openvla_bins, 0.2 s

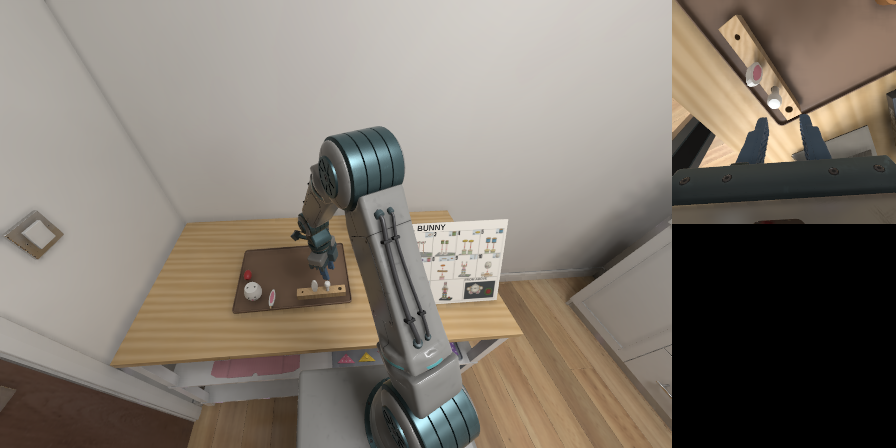R -25 159 800, 17 75 64, 36 -65 67, 35. Base. Camera 1562, 0 -72 -70

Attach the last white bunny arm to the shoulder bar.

126 138 132 128 128 128 80 128 128 128
